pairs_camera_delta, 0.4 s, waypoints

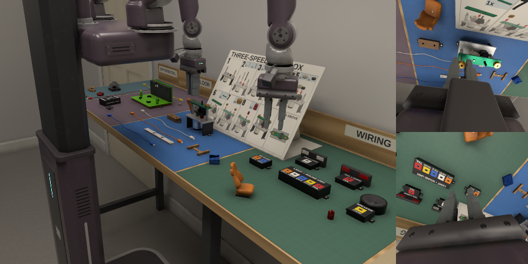R 195 -22 922, -1 93 37, -96 -11 25, 23. L -18 -145 1287, 0 93 36, 58 29 -76, 15. Base. Camera 464, 1 -93 -36

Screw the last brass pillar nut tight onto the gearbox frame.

R: position x=+68 y=+50 z=-123 rotation rx=+0.1 ry=-14.5 rz=-5.9 | L: position x=+0 y=+0 z=+0 grip=-14 | base forward=+0 left=+0 turn_left=+0.0
